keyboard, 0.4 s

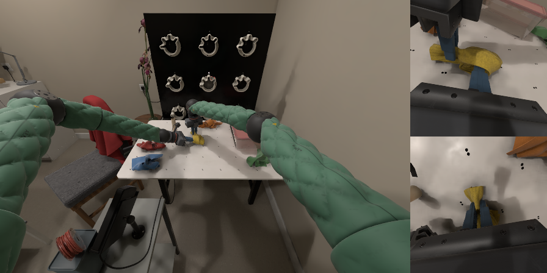R -74 612 855, 0 100 0, 91 0 42, 9. L -80 612 781, 82 42 38, 42 0 -91, 0. Base. Head 2 36. Camera 638, 0 60 80, 100 0 0

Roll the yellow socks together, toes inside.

R> z14 L> a21 r6 s9
